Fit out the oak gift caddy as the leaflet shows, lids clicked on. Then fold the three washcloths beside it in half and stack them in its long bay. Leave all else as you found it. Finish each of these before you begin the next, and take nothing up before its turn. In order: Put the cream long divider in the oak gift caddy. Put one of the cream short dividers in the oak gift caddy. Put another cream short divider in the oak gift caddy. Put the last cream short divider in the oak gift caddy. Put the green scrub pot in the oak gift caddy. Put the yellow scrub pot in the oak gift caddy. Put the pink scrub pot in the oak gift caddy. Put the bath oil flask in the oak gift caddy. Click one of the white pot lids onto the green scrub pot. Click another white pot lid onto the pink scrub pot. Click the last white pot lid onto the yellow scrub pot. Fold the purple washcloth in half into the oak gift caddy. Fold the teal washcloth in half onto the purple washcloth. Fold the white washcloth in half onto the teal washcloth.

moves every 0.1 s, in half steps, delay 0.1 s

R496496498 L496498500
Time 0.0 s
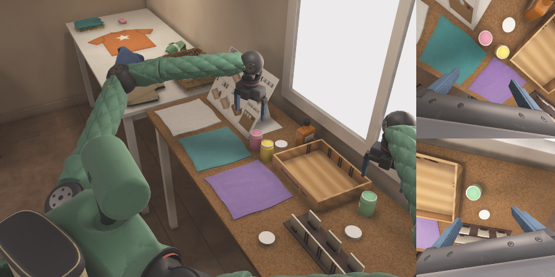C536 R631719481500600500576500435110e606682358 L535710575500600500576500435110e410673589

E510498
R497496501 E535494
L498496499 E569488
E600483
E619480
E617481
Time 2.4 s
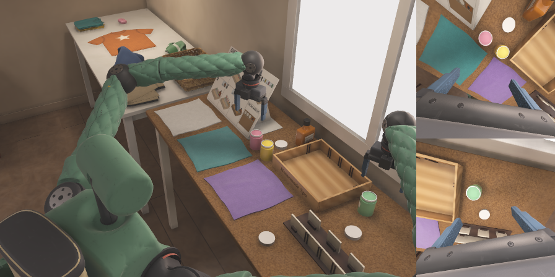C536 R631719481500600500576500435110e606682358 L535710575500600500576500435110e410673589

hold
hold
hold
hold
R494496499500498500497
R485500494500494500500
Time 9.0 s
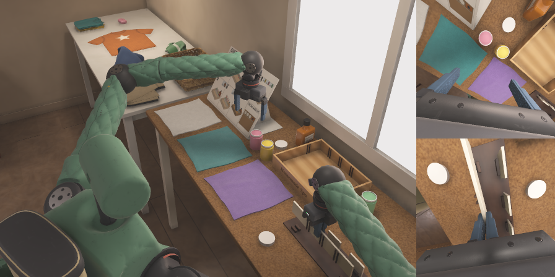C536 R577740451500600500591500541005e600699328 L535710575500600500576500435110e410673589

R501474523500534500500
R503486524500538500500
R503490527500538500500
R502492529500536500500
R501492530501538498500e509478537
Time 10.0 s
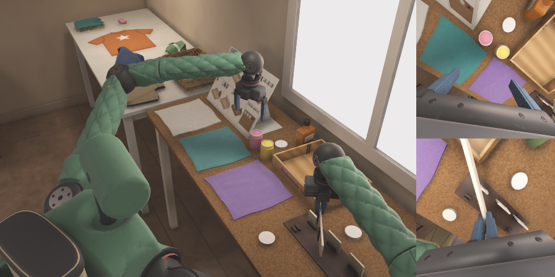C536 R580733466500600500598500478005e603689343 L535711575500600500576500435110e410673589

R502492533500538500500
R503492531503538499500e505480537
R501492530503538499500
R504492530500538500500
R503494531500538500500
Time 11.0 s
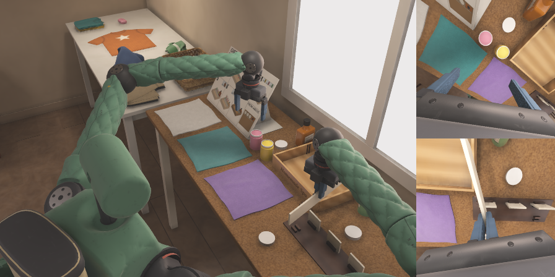C536 R583731482500600500562500421005e605681358 L535711575500600500576500435110e410673589

hold
hold
hold
R500494512500516500500
R502494526500532500500
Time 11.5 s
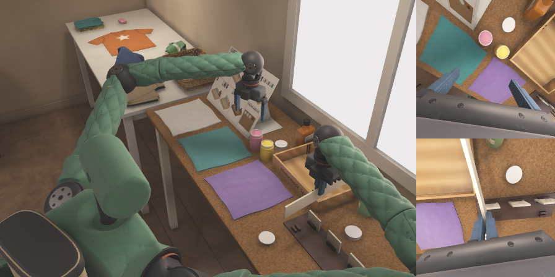C536 R583731484500600500554500416005e605679360 L535710575500600500576500435110e410673589

R503494536500538500500
R504496539500538500500
R507494538501538498500e500482546
R506494535501536498500e499482547
R508492536501538498500e500484546
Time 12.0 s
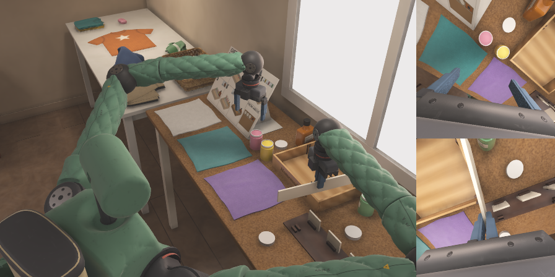C536 R585730493500600500525500403005e606676368 L535711576500600500576500435110e410673589

R505496537500538500500e501488548
R507496538502538501500e499488547
R506496540502536501500
R507494538500538500500
R505496537500538500500
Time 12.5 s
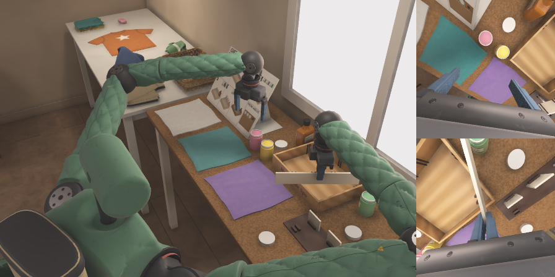C536 R588730503500600500491500400005e605671377 L535711575500600500576500435110e410673589

R507496538501538498500
R507496538501538498500
R508496539501538498500e494488552
R509498537500538500500e493486551
R510496535500538500500
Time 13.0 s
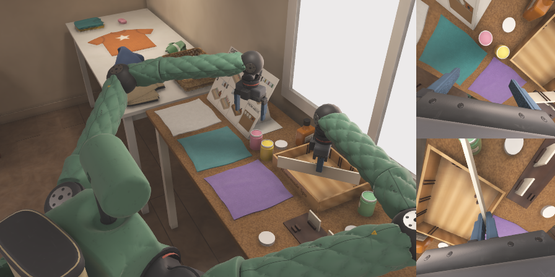C536 R590730513500600500458500409005e604668387 L535711575500600500576500435110e410673589

R508496534500538500500
R509498533501538498500
R513500535501538498500
R524502548501536498500
R538506560500536500500e492504576
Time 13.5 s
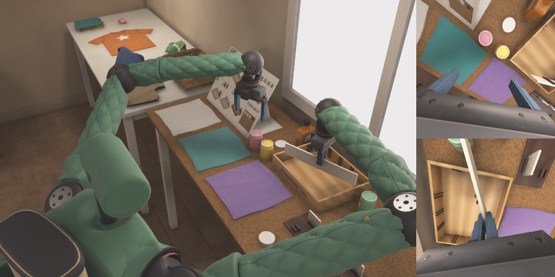C536 R594730522500600500430500429005e602665395 L535711575500600500576500435110e410673589

R549510568500534500500e490506584
R556512568501534498500e490512584
R555514558501532498500e492518578
R545516543501526498500e494522565
R528518527503514499500e496520548
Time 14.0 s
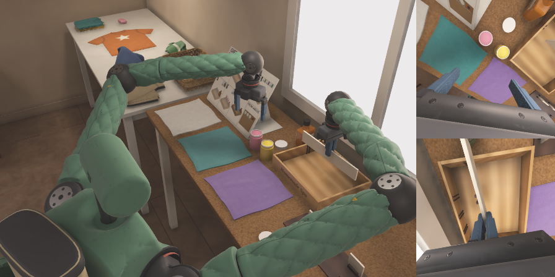C536 R607734538500600499411499454005e600666412 L535711576500600500576500435110e410673589

R514522512e501524535
R503514504
hold
hold
R496496498
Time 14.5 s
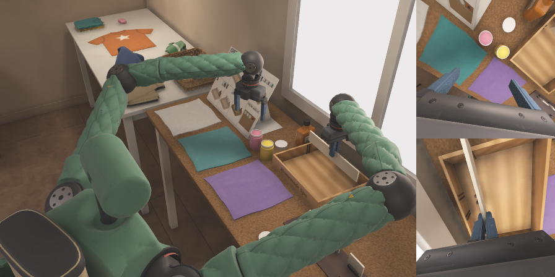C536 R611738542500600501408500460005e600668416 L535710575500600500576500435110e410673589

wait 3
R498496499
hold
hold
R498502499498502499500
R499508502
R500514504
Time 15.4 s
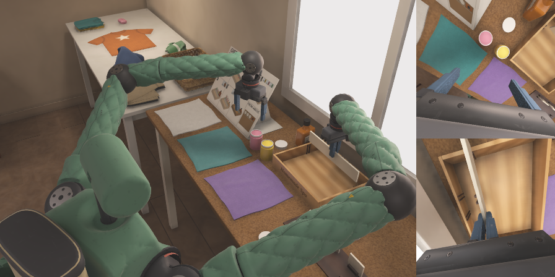C536 R611739542500600500408500460005e600668416 L535710575500600500576500435110e410673589

R500516504
R501514503
R499512502
hold
hold
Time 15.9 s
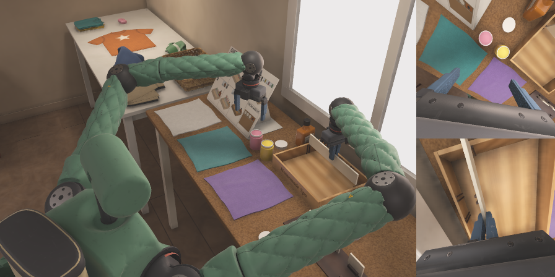C536 R612744543500600500408500460005e600670417 L535711575500600500576500435110e410673589

hold
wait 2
R498500499
R498504499502502501500
R498506499
R498508499
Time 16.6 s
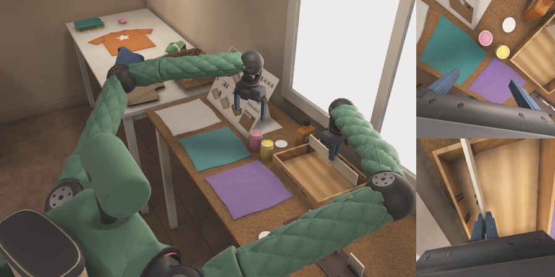C536 R612744543500600500408500461005e601671417 L534711575500600500576500435110e410673589

R497508501
R497508501
R498508499
R498508499
R498508499
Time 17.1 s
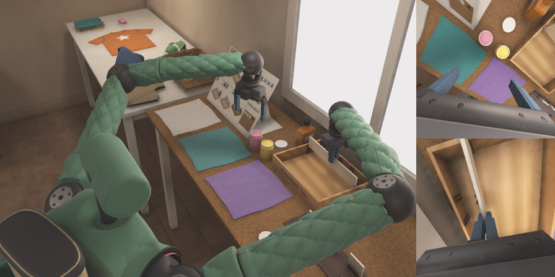C536 R612747544500600501408500461005e601673417 L534711575500600500576500435110e410673589

R498508499
R498510499
R498510499e498510524
R496508498
R496506498
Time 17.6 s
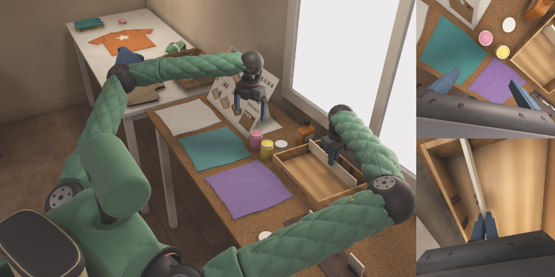C536 R612751544499600501408500461005e602674418 L535711575500600500576500435110e410673589

R498508499
R497508501
R497508501
R498508499
R498508499
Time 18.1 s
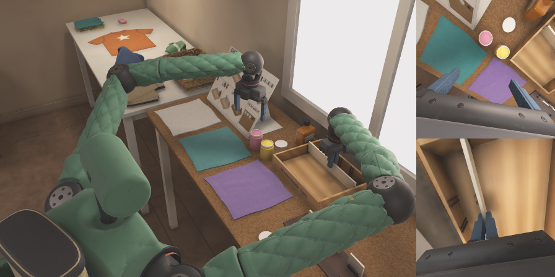C536 R612754544500600501408500461005e602674418 L535711575500600500576500435110e410673589

R498508499
R498508499
R498508499
R498506499
R498504499
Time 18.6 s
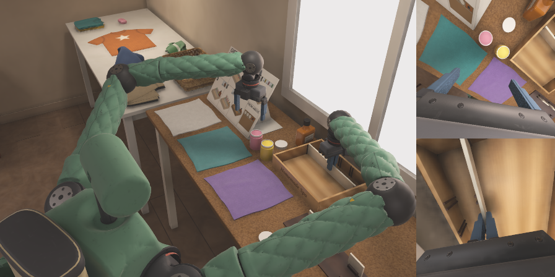C536 R612757544500600501408500461005e602676418 L535711575500600500576500435110e410673589

R498496499
hold
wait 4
R498496499500500500525
hold
hold
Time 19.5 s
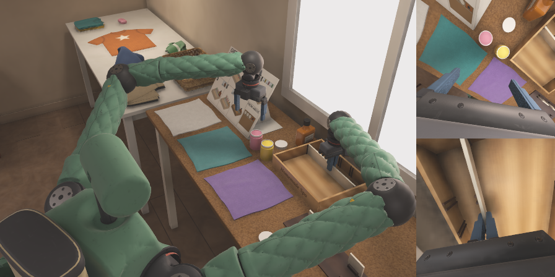C536 R612757544500600501408500461006e602676418 L535711575500600500576500435110e410673589

hold
hold
hold
R496480498
R496462498
R496440498
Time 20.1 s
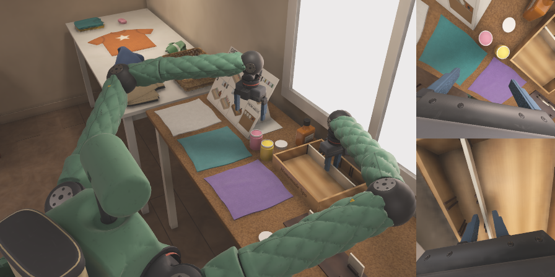C536 R612755543499600501408500461030e602676418 L535711575500600500576500435110e410673589

R494428494e491482509
R485428473e494476490
R472438451e499478468
R464462428e507488449
R460484419500498500500e510498440
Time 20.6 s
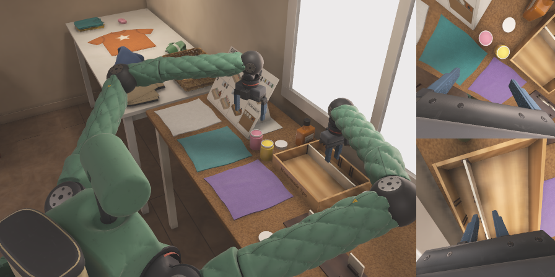C536 R608739537500600501408500461030e601669411 L534711575500600500576500435110e410673589

R460498414e511504438
R460498414e510506437
R459498413497498501500e508508436
R456498414e507510438
R456498414e505512437
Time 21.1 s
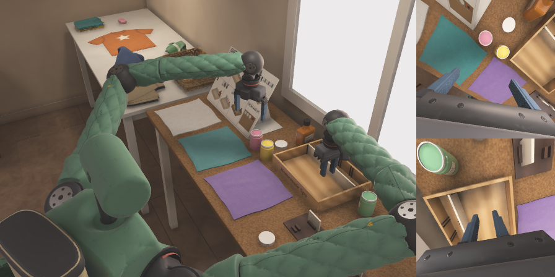C536 R598739514500600500409500459030e603667390 L535711575500600500576500435110e410673589

R458496415e503512436
R457498412500498500500e502514435
R458496415
R456496414
R459500418
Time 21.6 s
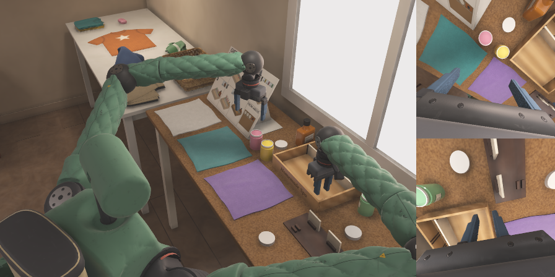C536 R588739492500600501409501458030e604670369 L535710575500600500576500435110e410673589

R464508428497498501500e497520451
R473518446e499514465
R482526470e504518489
R492526489e507514504
R496518498
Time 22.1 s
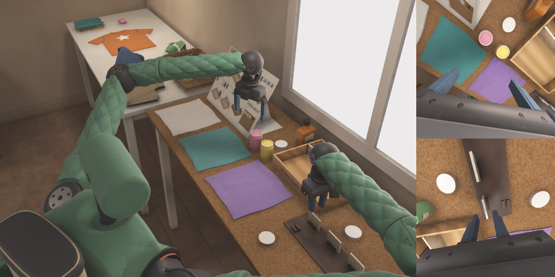C536 R581743478500600500410500457030e603675354 L534710575500600500576500435110e410673589

hold
hold
hold
hold
hold
hold
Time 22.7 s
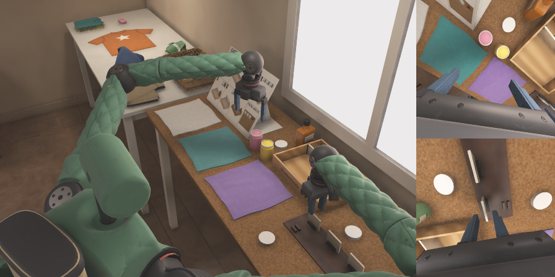C536 R581745478500600500410500457030e603676354 L535710575500600500576500435110e410673589

R496496503
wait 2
R498498499
hold
R498502499
R497508501
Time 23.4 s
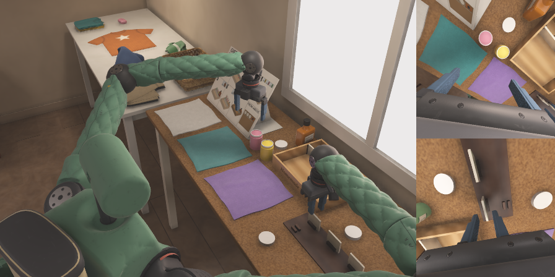C536 R581745478500600500410500457030e603676355 L535710575500600500576500435110e410673589

R497518501
R497530501
R497534501
R498534499
R497528501
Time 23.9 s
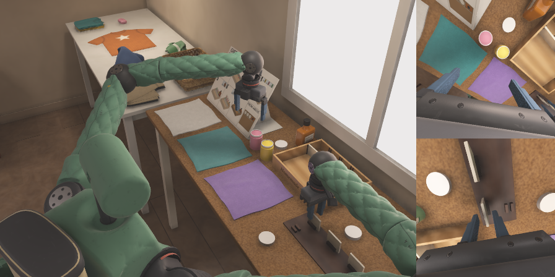C536 R581752479500600500410500457030e604678356 L535711575500600500576500435110e410673589

R497520501
R497512501
hold
R496498498
Re500494509
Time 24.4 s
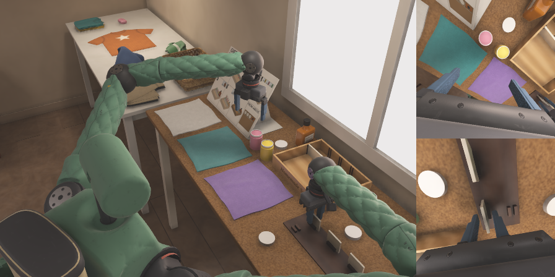C536 R581757479500600500410500457030e605680357 L535711575500600500576500435110e410673589

hold
R497496501
hold
R497498501500500500470
hold
R498496499
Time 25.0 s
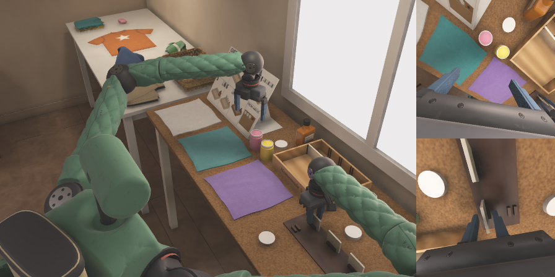C536 R581757479500600500410500457030e605680357 L535710575500600500576500435110e410673589

hold
hold
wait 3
R496486500
R496474500
R497458501
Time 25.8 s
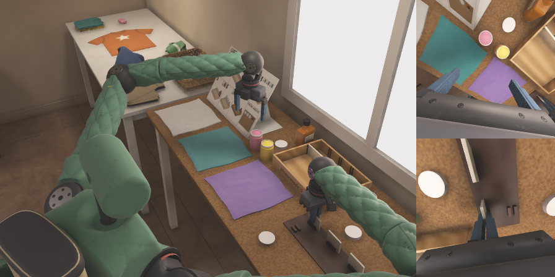C536 R581756479500600500410500457005e605679356 L535711575500600500576500435110e410673589

R498444499
R500424504e494474506
R502414513500498500500e492466518
R507430533500486500500e498470540
R513462551500472500500e504480559
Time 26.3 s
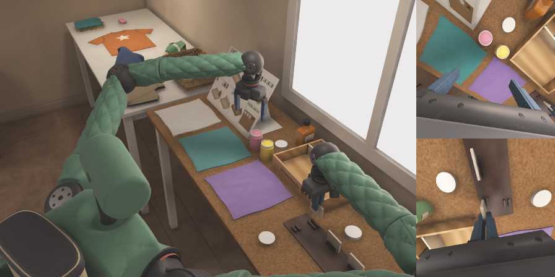C536 R582741480500600500410500457005e603674356 L535710575500600500576500435110e410673589

R519486565500464500500e507484575
R522494572501462498500e507488582
R523496574501462498500e508494584
R523496574501460498500e506496588
R521498573501460498500e506500585
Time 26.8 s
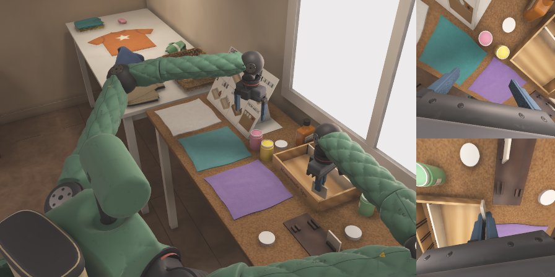C536 R587736497500600500427500432005e604670371 L535711575500600500576500435110e410673589

R522496576501460498500e504502584
R522496576500462500500e503506586
R523498574500462500500e500508587
R522496576501462498500e498510586
R522496576501460498500e497512585
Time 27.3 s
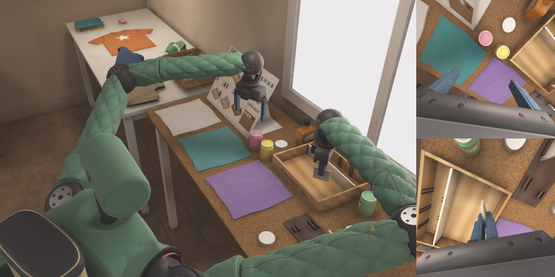C536 R594736516500600499455499411005e604669390 L535711575500600500576500435110e410673589

R521496573501462498500e495514584
R523496574500462500500e493516587
R524496577500462500500e492520589
R524496577501460498500e489522590
R522496576503460499500e487522591
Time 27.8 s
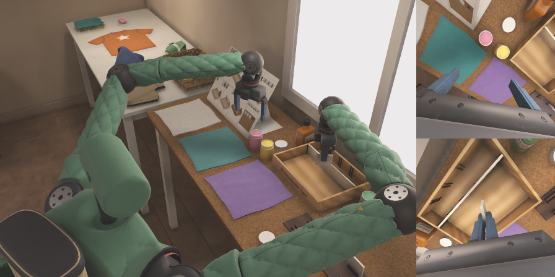C536 R600736536500600499488499401005e603671409 L535710575500600500576500435110e410673589

R522496576501462498500e483524589
R522496576501462498500e480526594
R521498573501462498500e478528593
R522500567501462498500e477530588
R520504559501464498500e478532581
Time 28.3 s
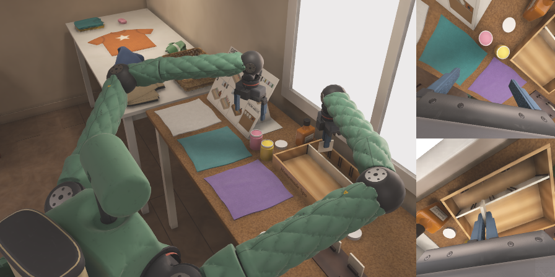C536 R607736556500600500523500403005e599675429 L534711576500600500576500435110e410673589

R514516544500476500500e481534567
R509524525
R505524512
R503520504
R500510500
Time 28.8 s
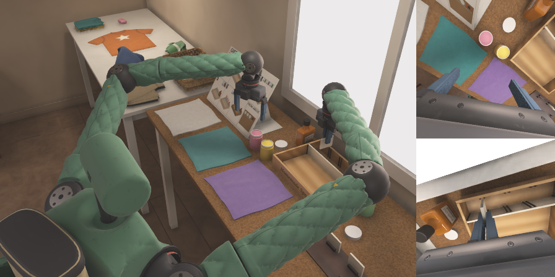C536 R611741566500600499540499408005e596680439 L534711576500600500576500435110e410673589

R498500499
hold
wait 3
R499496497
R500496496
hold
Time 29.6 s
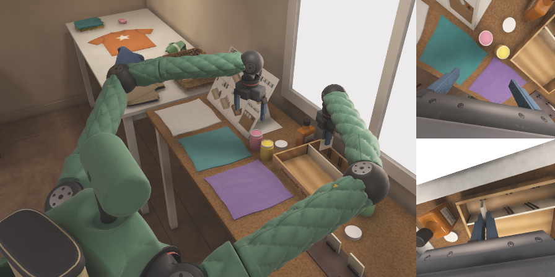C536 R611743567500600500539500408005e596681440 L534711576500600500576500435110e410673589

hold
hold
R496498498
R496500498
R496500498
R496502498
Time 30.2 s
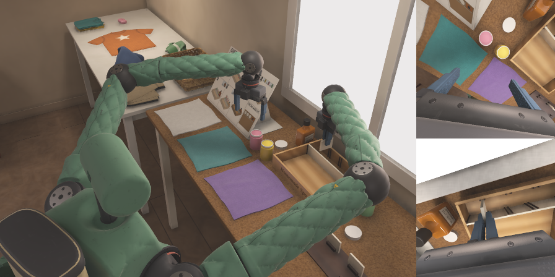C536 R611743566500600500539500408005e596681439 L534711576500600500576500435110e410673589

R496504498
R496508498
R498508499
R498508499
R499508497
